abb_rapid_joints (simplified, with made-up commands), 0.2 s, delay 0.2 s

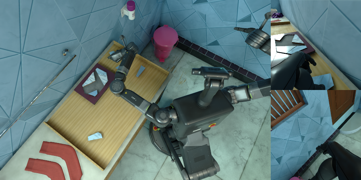R joints 32 135 27 121 -77 98 -16, 385 -378 366, 80 -5 -59, -28 -92 -29, 96, tips 15 -12 123, 21 106 124, 4 106 125, -13 107 122, -28 104 102. L joints 99 40 -83 79 35 -108 155, 679 386 59, 60 23 -77, 36 -93 1, 40, tips 15 -10 125, 15 -85 126, 7 -44 74, -10 -40 66, -22 -39 59. Torso joints 139. Base. Camera -20 391 1103, 33 -8 -94, -30 -95 -3
T_ROB_R: MoveAbsJ [32.4,134.9,27.0,120.6,-77.3,97.5,-15.9], v10, fine, tool0;
T_ROB_R: g_MoveTo 96.0;
T_ROB_R: Set_thumb [14.9,-12.0,123.1];
T_ROB_R: Set_index [21.1,105.6,124.2];
T_ROB_R: Set_middle [3.9,106.3,125.3];
T_ROB_R: Set_ring [-12.6,106.7,121.6];
T_ROB_R: Set_little [-28.1,104.4,102.2];
T_ROB_L: MoveAbsJ [99.1,39.7,-83.1,79.5,34.9,-107.5,154.8], v10, fine, tool0;
T_ROB_L: g_MoveTo 39.7;
T_ROB_L: Set_thumb [15.1,-9.6,124.7];
T_ROB_L: Set_index [15.1,-85.0,125.7];
T_ROB_L: Set_middle [6.5,-43.7,74.2];
T_ROB_L: Set_ring [-9.8,-40.3,66.2];
T_ROB_L: Set_little [-21.6,-39.5,59.3];
Set_torso [138.5];
Set_base [0.0,0.0,0.0];

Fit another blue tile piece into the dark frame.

T_ROB_R: MoveAbsJ [32.6,134.8,27.0,120.7,-77.3,97.6,-15.9], v10, fine, tool0;
T_ROB_L: MoveAbsJ [98.6,33.2,-83.2,69.8,34.9,-107.9,154.1], v200, fine, tool0;
T_ROB_L: g_MoveTo 48.4;
T_ROB_L: Set_thumb [15.1,-3.6,124.7];
T_ROB_L: Set_index [15.1,-90.2,125.0];
T_ROB_L: Set_middle [6.5,-43.7,74.3];
T_ROB_L: Set_ring [-9.9,-40.4,66.4];
T_ROB_L: Set_little [-21.4,-39.5,59.3];
Set_base [-0.2,0.1,0.0];
